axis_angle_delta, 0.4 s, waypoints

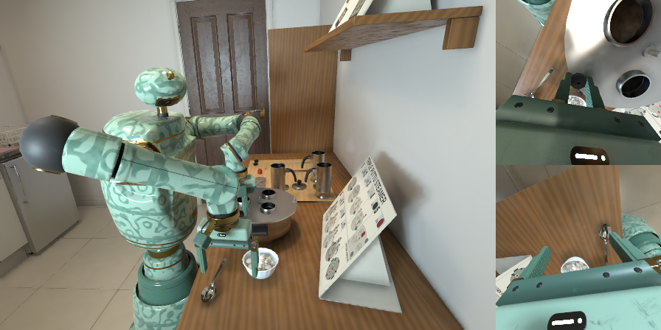R 364 -421 961, 0 0 -100, -99 10 0, 110. L 357 -143 949, 0 0 -100, 91 41 0, 26. Base. Camera 474 -916 1388, -10 94 -33, 99 8 -6

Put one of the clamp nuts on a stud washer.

right position: 0.0 0.0 0.0; rotation: -0.66 0.40 0.64 0.4
left position: 0.1 0.0 0.0; rotation: -0.01 0.01 -1.00 52.8; gripper: 0.0
base: 0.0 0.0 0.0
